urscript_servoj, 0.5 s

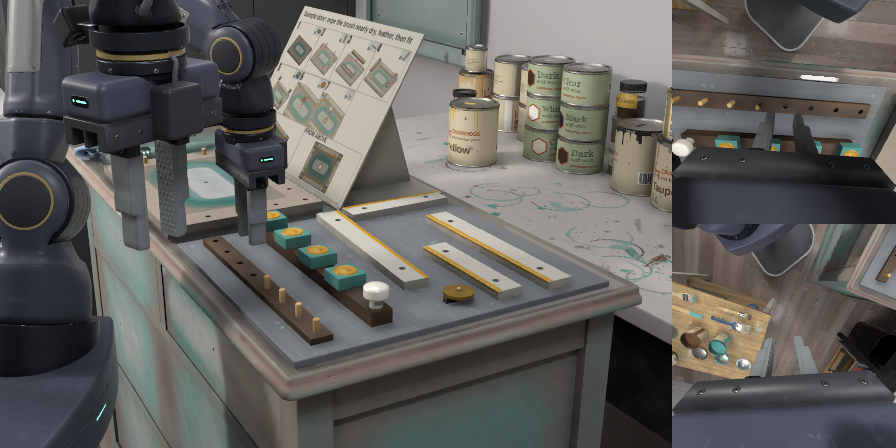R joints -12 2 13 92 -19 95 55, 353 -184 237, 0 0 -100, 50 86 0, 26. L joints 10 0 19 120 -22 66 55, 326 226 79, 0 1 -100, -58 81 1, 24. Torso joints 572. Base. Camera 587 -814 480, -14 93 -35, 99 14 -1
servoj([-0.2109, 0.0329, 0.2308, 1.5972, -0.3252, 1.6666, 0.9635]) # right
rq_move(194) # right
servoj([0.1781, -0.0066, 0.3393, 2.0913, -0.3866, 1.1489, 0.9581]) # left
rq_move(199) # left
set_torso([0.572])
set_base([0.000, 0.000, 0.0000])

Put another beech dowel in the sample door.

servoj([-0.2109, 0.0325, 0.2308, 1.5972, -0.3246, 1.6677, 0.9636]) # right
servoj([0.1138, 0.1271, 0.3852, 2.0464, -0.4316, 1.1144, 1.1106]) # left
set_base([0.000, 0.000, -0.0005])
